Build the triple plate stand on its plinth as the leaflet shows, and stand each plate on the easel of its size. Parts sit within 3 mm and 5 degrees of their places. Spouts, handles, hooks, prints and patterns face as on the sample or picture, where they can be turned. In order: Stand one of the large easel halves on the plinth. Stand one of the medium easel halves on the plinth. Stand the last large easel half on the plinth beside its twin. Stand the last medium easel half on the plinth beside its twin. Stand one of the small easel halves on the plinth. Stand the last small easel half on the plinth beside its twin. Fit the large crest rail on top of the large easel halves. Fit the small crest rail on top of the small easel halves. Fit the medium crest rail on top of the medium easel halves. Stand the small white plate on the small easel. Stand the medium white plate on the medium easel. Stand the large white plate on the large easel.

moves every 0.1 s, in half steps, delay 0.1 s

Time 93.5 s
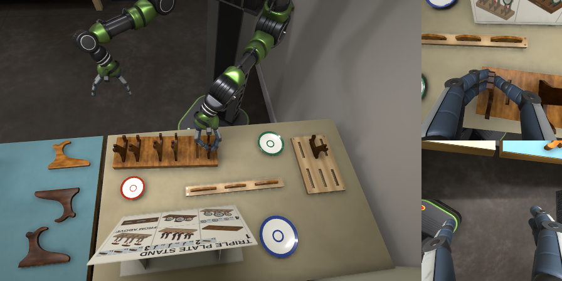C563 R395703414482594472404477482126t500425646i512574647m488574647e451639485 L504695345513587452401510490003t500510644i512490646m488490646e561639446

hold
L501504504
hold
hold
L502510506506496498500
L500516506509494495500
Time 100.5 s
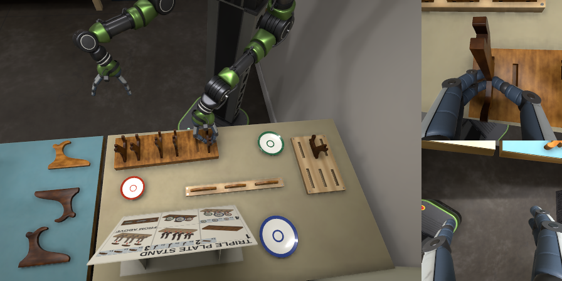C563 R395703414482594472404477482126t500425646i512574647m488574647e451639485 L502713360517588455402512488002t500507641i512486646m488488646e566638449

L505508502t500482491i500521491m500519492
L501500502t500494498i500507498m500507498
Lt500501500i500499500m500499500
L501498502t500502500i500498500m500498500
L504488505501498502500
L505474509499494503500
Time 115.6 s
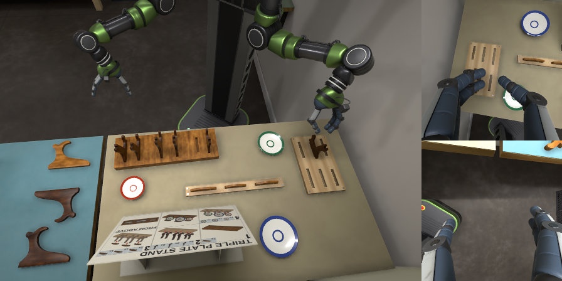C563 R395703414482594472404477482126t500425646i512574647m488574647e451639485 L606668351516587454402509483022t500520645i512481646m488481647e554640437

L568628498502500499500
L539632500
L520622501
L508598503
L503572503
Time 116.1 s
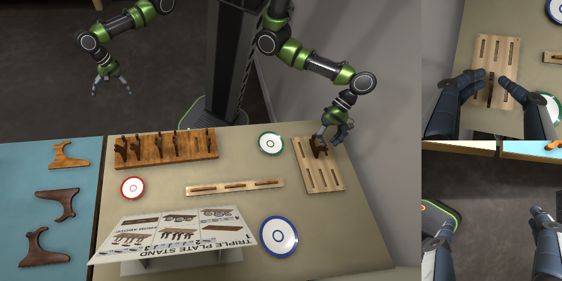C563 R395703414482594472404477482126t500425646i512574647m488574647e451639485 L619689350516588455402510484022t500520645i512481646m488481647e561639432

L501540504
L501518502
hold
hold
hold
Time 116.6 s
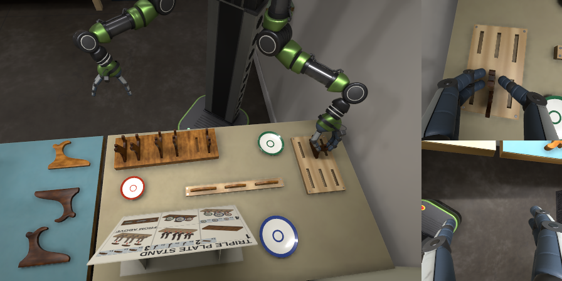C563 R395703414482594472404477482126t500425646i512574647m488574647e451639485 L620701350517588455402510483022t500520645i512481646m488481647e561639431

hold
hold
L499498503
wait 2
Lt500495500i500505500m500505500
hold
Lt500495500i500505500m500505500
Lt500495500i500505500m500505500
Lt500495500i500505500m500505500
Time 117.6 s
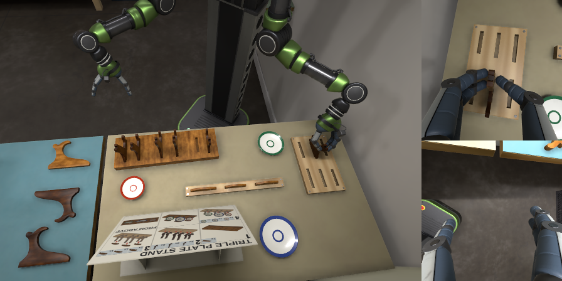C563 R395703414482594472404477482126t500425646i512574647m488574647e451639485 L620701350517588455402510483013t500516645i512485647m488486647e561639431

Lt500495500i500505500m500505500
Lt500501500i500502500m500501500
Lt500489495i500509496m500509496
Lt500477487i500517491m500518491
Lt500469481i500523487m500524487
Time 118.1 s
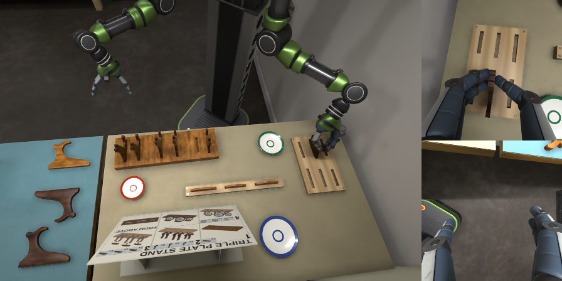C563 R395703414482594472404477482126t500425646i512574647m488574647e451639485 L620701350517588455402510483006t500513645i512489647m488489647e561639431

L499490503t500471482
L499472503i500523488
L481450501t500473483m500524487
L451432500
L410428500500498500500
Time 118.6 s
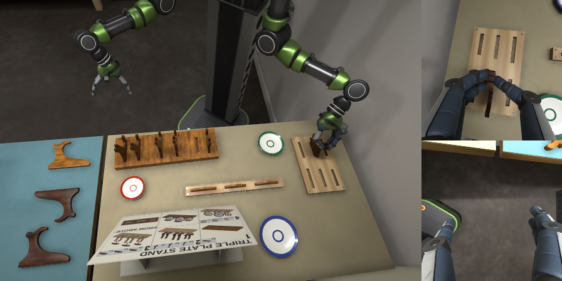C563 R395703414482594472404477482126t500425646i512574647m488574647e451639485 L619697350517588455402510483003t500510644i512490646m488490646e561639432

L375436498
L352450499500496500500
L340464497498496501500
L337470498498496501500
L337472498498496501500
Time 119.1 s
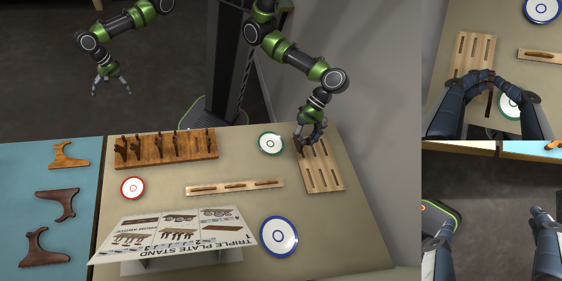C563 R395703414482594472404477482126t500425646i512574647m488574647e451639485 L593686349518588456402511481003t500510644i512490646m488490646e549639444

L337468500
L337466500
L338460502496498501500
L341454503
L343446504
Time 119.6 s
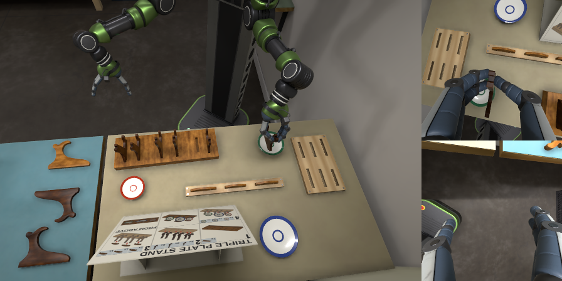C563 R395703414482594472404477482126t500425646i512574647m488574647e451639485 L560679348520588456403511479003t500510644i512490646m488490646e549637460

L346440505
L346436505499502503500
L348432506
L347434509499502503500
L346438512499502503500
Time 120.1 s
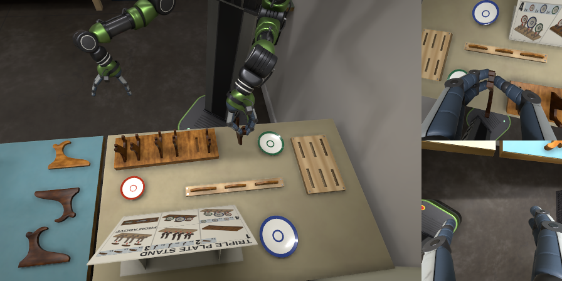C563 R395703414482594472404477482126t500425646i512574647m488574647e451639485 L532669349520587455403511479003t500510644i512490646m488490646e561637458

L347466513t500474485
L349504513499502503500
L368554512
L395598510
L430628507498502501500
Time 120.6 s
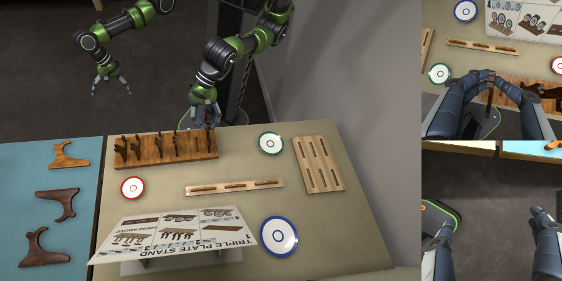C563 R395703414482594472404477482126t500425646i512574647m488574647e451639485 L500666351519587455403510479003t500510644i512490646m488490646e561639443

L459640505
L482628503
L494602502
L501568502
hold
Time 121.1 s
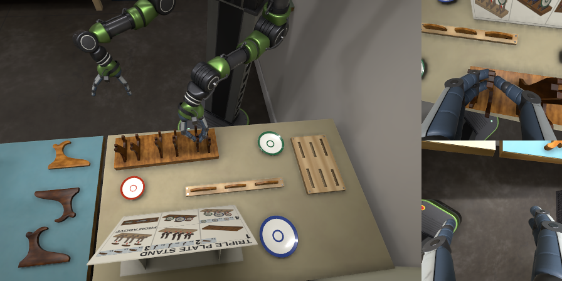C563 R395703414482594472404477482126t500425646i512574647m488574647e451639485 L492690351519587454403510480003t500510644i512490646m488490646e560639441

hold
hold
hold
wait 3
L502502506
L503502507
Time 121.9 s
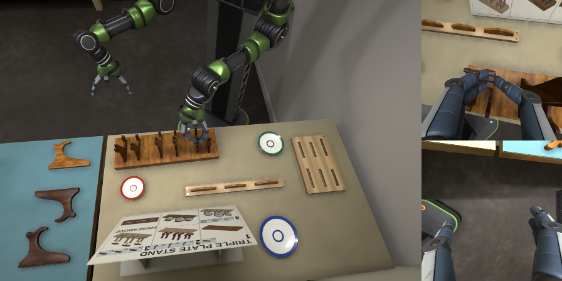C563 R395703414482594472404477482126t500425646i512574647m488574647e451639485 L492693351518587454403510480003t500510644i512490646m488490646e560639441

L503502507
L502502506i500524487m500525486
L501504504
L501506502
L503508501
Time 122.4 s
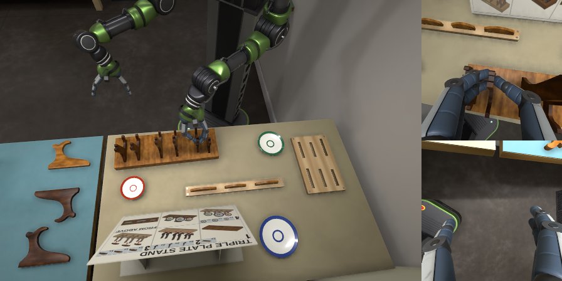C563 R395703414482594472404477482126t500425646i512574647m488574647e451639485 L492694352518587454403510480003t500510644i512490646m488490646e561639442

L503506501
L501506504
L501506504
hold
L501506504
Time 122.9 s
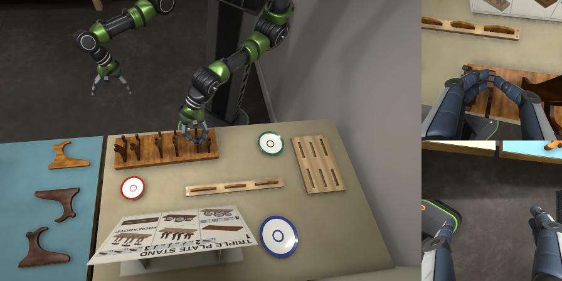C563 R395703414482594472404477482126t500425646i512574647m488574647e451639485 L492695352518587454403510480003t500510644i512490646m488490646e561639442

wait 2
L501512504506498500500
L501518504510498498500
L503526503510498498500
L504532505508498499500
L505536507t500472483i500523488m500523488
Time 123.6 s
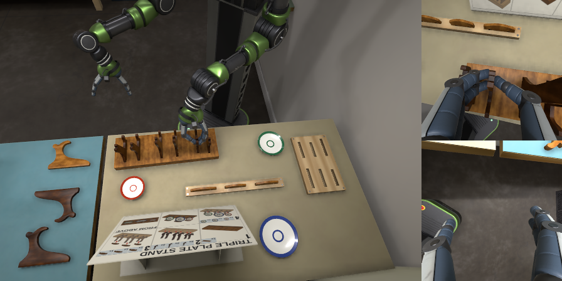C563 R395703414482594472404477482126t500425646i512574647m488574647e451639485 L492696351519588456403511480003t500510644i512490646m488490646e559639441

L506536511
L508536514
hold
L505516509
L507510506
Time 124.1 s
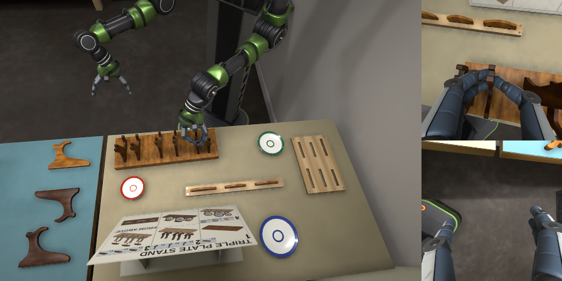C563 R395703414482594472404477482126t500425646i512574647m488574647e451639485 L492699351519588457403511479002t500509643i512489646m488489646e559639440

hold
L505510507
L505510507
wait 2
L501504504t500486493i500513495m500513495
L501500502t500499500i500501500m500501500
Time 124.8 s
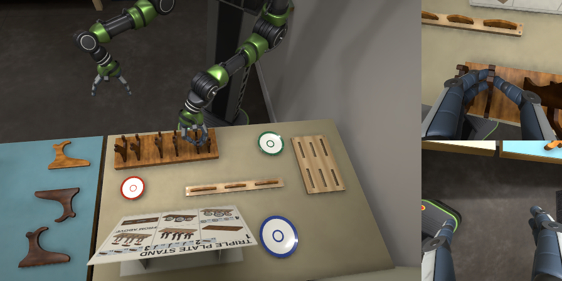C563 R395703414482594472404477482126t500425646i512574647m488574647e451639485 L492699351519588457403511479003t500509643i512489646m488489646e559639440

Lt500501500i500499500m500499500
L501502504502500499500t500503500i500498500m500498500
L501510513506498498500
L500516522512498493500
L500524534518496491500
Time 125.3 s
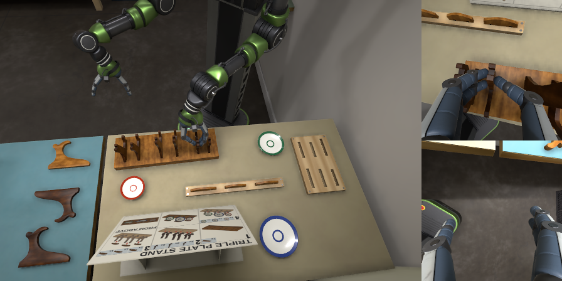C563 R395703414482594472404477482126t500425646i512574647m488574647e451639485 L492700352520589460403512479009t500512643i512487647m488486647e558640440

L500530540522496490500
L500532540522496490500
L501528536520496490500
L503518525i500498500m500499500
L503508514507498497500t500502501m500498500
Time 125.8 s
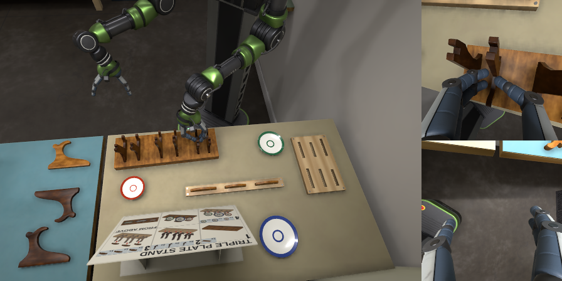C563 R395703414482594472404477482126t500425646i512574647m488574647e451639485 L492706360527592473405522479009t500513643i512487647m488486647e556640438

L502502506t500503502i500498500
Lt500503502
Lt500502501
hold
L503500501t500496500i500505500m500505500
L505500502
L507504502t500496500i500505500m500505500
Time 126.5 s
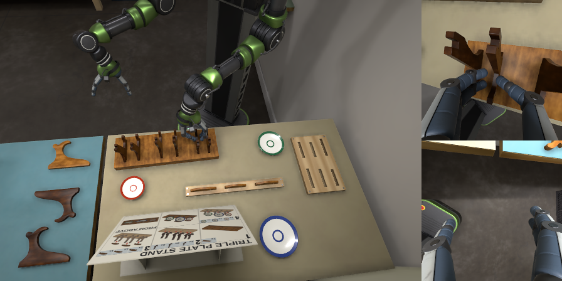C563 R395703414482594472404477482126t500425646i512574647m488574647e451639485 L492706361528593475405523479013t500515645i512485647m488485647e556640437

L507506502t500495498i500505498m500505498
L505512502t500499500i500501500m500501500
L505520502t500496499i500504499m500504499
L506526504t500492497i500507498m500507498
L508532505t500492497i500508497m500508497
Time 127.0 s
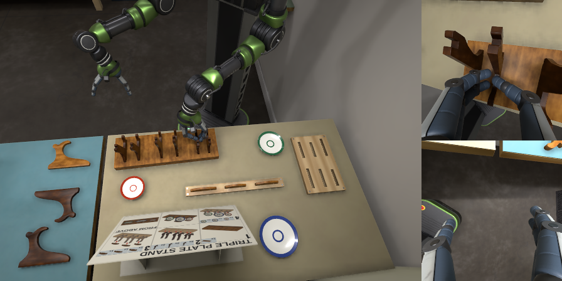C563 R395703414482594472404477482126t500425646i512574647m488574647e451639485 L492707361528593474405523479000t500508644i512491646m488491646e556640437

L512536508t500507504i500497501m500497501
L512536508t500512506i500496501
L509532507t500517508i500497501
Lt500520509
L508520503t500523510
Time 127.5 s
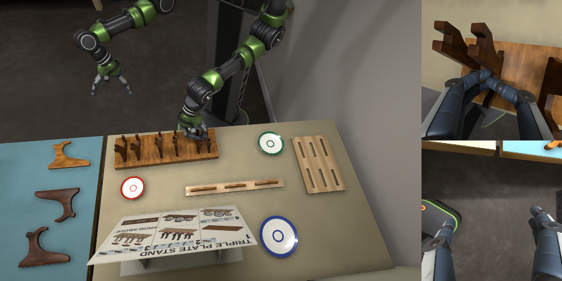C563 R395703414482594472404477482126t500425646i512574647m488574647e451639485 L493710361528592474405522479000t500498639i512490646m488490646e556639437

L505510502t500526511
L504502500t500529512
L502496499t500531512
L499496498t500533511
L499500496t500533509
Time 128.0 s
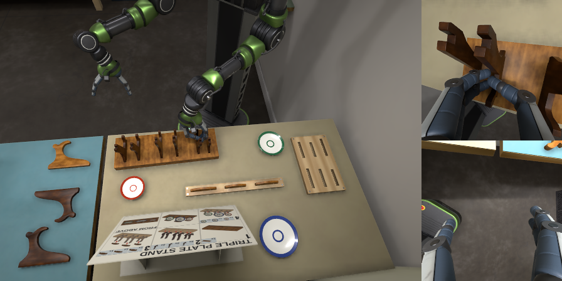C563 R395703414482594472404477482126t500425646i512574647m488574647e451639485 L493710361528592474405523479000t500501642i512490647m488490646e556640437

Lt500531507
Lt500530506
Lt500530506
Lt500530505
L496510495t500533504i500497500m500497500
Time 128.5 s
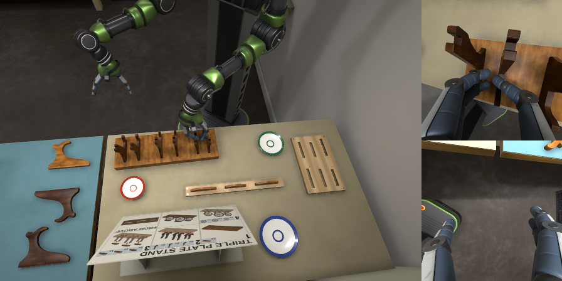C563 R395703414482594472404477482126t500425646i512574647m488574647e451639485 L494708362528593475405523479002t500509646i512490647m488490646e556640438

L497502499t500540502i500492500m500491500
L498494501t500539502
L488490496t500536503
L479490491
L483482483494502502500t500496500
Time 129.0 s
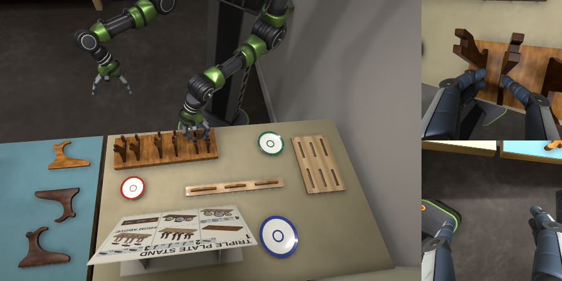C563 R395703414482594472404477482126t500425646i512574647m488574647e451639485 L494707362528593475405523479037t500537648i512483647m488482646e557640438

L493472477488504507500t500478498
L503464469478506510500t500476498
L507460463475506512500t500484498
L507462463475506512500
L504466464476506511500t500497499
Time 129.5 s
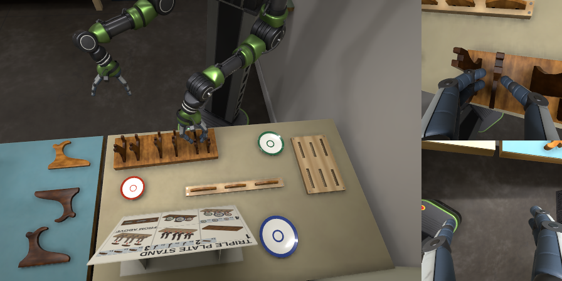C563 R395703414482594472404477482126t500425646i512574647m488574647e451639485 L491703357524591468404518480026t500524647i512482647m488481647e557640439

L503478475i500499500
hold
hold
hold
hold
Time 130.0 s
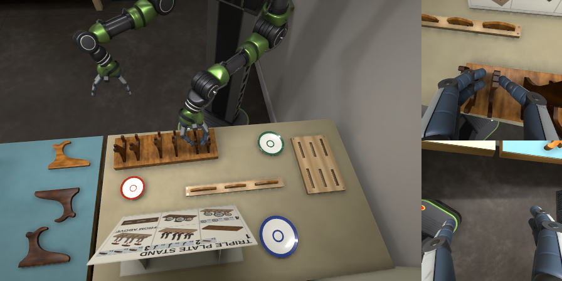C563 R395703414482594472404477482126t500425646i512574647m488574647e451639485 L492698351518588456402511481021t500520646i512482646m488481647e559639441

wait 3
L503500501
hold
hold
L501498502t500495500i500505500m500505500
Lt500499500
Lm500505500
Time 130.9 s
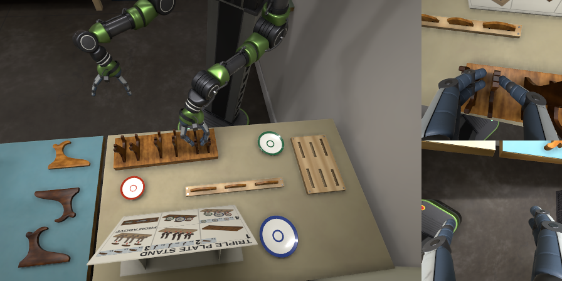C563 R395703414482594472404477482126t500425646i512574647m488574647e451639485 L492698351518588456402511481018t500519646i512484647m488483647e559639441

Lt500501500i500505500m500505500
Li500505500m500505500
Li500505500m500505500
L503502501i500505500m500505500
L504506500i500505500m500505500
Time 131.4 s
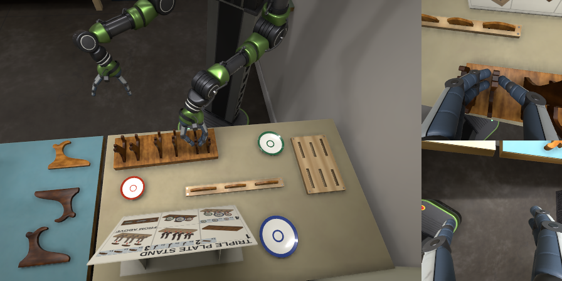C563 R395703414482594472404477482126t500425646i512574647m488574647e451639485 L492698351518588456402511481012t500519646i512491647m488490647e559639441

L507510502t500499500i500502500m500502500
L508510503t500490497i500505498m500506498
Lt500479491i500513493m500513493
Lt500470484i500521488m500521488
Lt500470483i500522487m500523487
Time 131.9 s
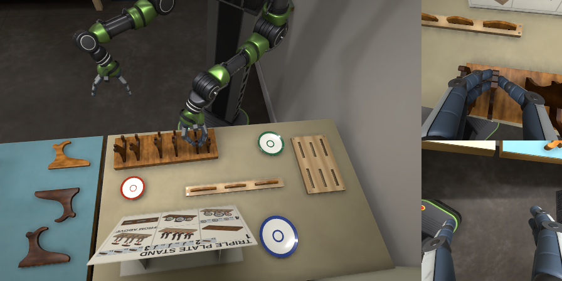C563 R395703414482594472404477482126t500425646i512574647m488574647e451639485 L492699351518588456402511481004t500516645i512495646m488495646e559639441

L503502503i500522487
Lt500472484
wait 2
L506508504
L509514507
L509516507
hold
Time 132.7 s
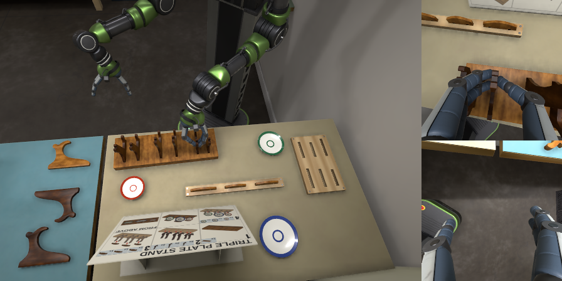C563 R395703414482594472404477482126t500425646i512574647m488574647e451639485 L493699351518588456402510481003t500515644i512495645m488495646e560639441

hold
L505514507502500499500
L505514507
hold
Lt500473486i500523487m500523487
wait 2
L501510504t500486494i500512494m500512494
L498506501t500500499i500501500m500501500
L496502501t500501500i500499500m500499500
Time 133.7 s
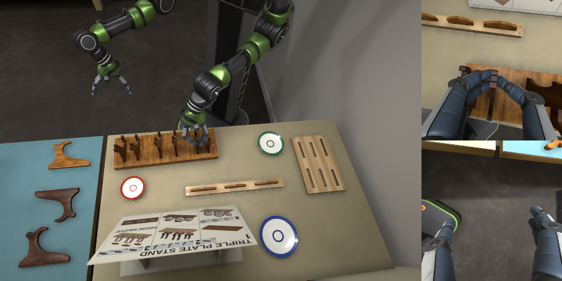C563 R395703414482594472404477482126t500425646i512574647m488574647e451639485 L493700351518588455402510481003t500514644i512494646m488495646e560639441

L496498500t500503500i500498500m500498500
L496492500i500498499m500498499
L496486500t500502500
L498476501
L499466503t500498500
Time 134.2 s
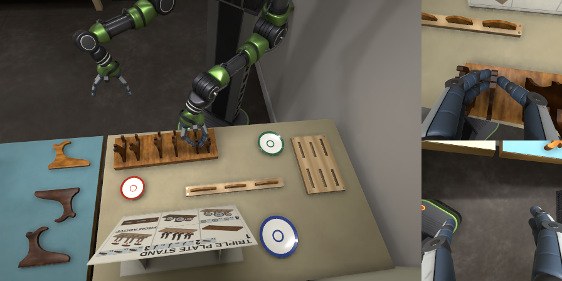C563 R395703414482594472404477482126t500425646i512574647m488574647e451639485 L492699351518588456402510481010t500518644i512491646m488491646e559639441

L501456502t500496500
L501452502t500495500
L503462501
hold
hold
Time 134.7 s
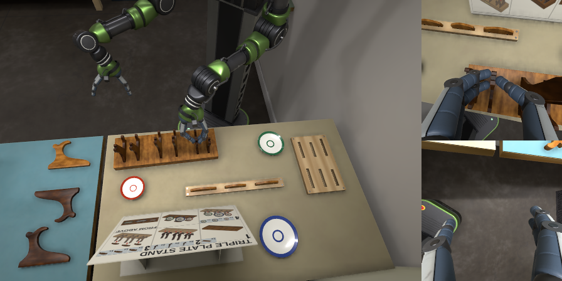C563 R395703414482594472404477482126t500425646i512574647m488574647e451639485 L492692351518588456402510481007t500514644i512491645m488490646e559639441

Lt500501500i500495500m500496500
Lt500503501i500494501m500494501
Li500494501m500494501
Lt500503501
Lt500502501
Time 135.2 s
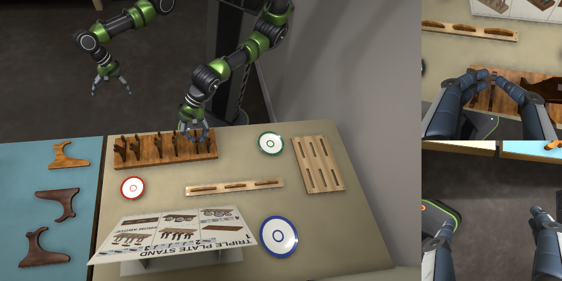C563 R395703414482594472404477482126t500425646i512574647m488574647e451639485 L492691351518588456402510481012t500515644i512486646m488486646e560639441

Lt500510501i500491501m500491501
L503498501501500502500t500517500i500483500m500483500
L505496502t500524500i500476500m500476500
L507494502t500519500i500481500m500480500
L511494502500502504500i500488500m500488500
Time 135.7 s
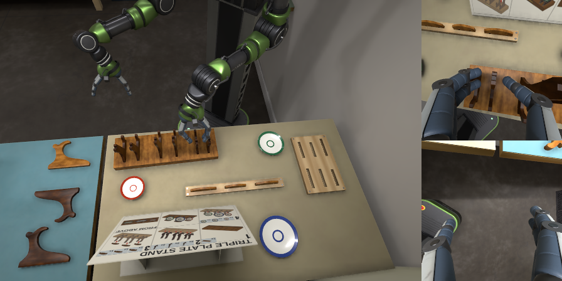C563 R395703414482594472404477482126t500425646i512574647m488574647e451639485 L492691351518588456402510481037t500528645i512474647m488474647e560639441

L511494502
L513494501500502506500m500497500
L513494501m500497500
L516492502502502506500m500497500
L516492502502504506500m500496500
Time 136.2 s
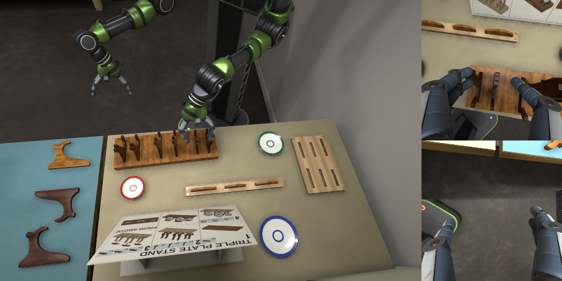C563 R395703414482594472404477482126t500425646i512574647m488574647e451639485 L494689351515589456402507482067t500543646i512459647m488460647e561639443

L516492502m500498500
L513494501500504504500m500500499
L511494502500502504500m500501500
L509494501
L507494502501500504500
